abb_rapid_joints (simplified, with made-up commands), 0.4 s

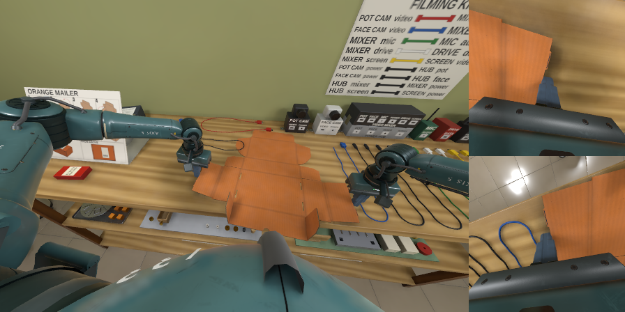R joints 88 57 -109 96 -96 72 -140, 464 -328 27, 0 -6 -100, 0 100 -6, 0. L joints 90 46 -111 97 -96 72 -127, 466 246 27, 0 7 -100, -1 100 7, 0. Torso joints 478. Base. Head 12 44. Camera 110 17 510, 70 15 -70, 21 -98 0
T_ROB_R: MoveAbsJ [87.8,57.0,-108.6,95.6,-95.9,72.0,-139.8], v10, fine, tool0;
T_ROB_R: g_MoveTo 0.0;
T_ROB_L: MoveAbsJ [89.5,46.0,-111.2,97.2,-95.6,71.9,-126.9], v10, fine, tool0;
T_ROB_L: g_MoveTo 0.0;
Set_torso [478.1];
Set_base [0.0,0.0,0.0];
Set_head [12.3,44.1];

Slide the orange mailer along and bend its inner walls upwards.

T_ROB_R: MoveAbsJ [94.5,55.8,-107.5,99.6,-92.0,78.4,-136.1], v200, fine, tool0;
T_ROB_L: MoveAbsJ [94.8,44.1,-107.9,99.9,-91.1,78.4,-123.9], v200, fine, tool0;
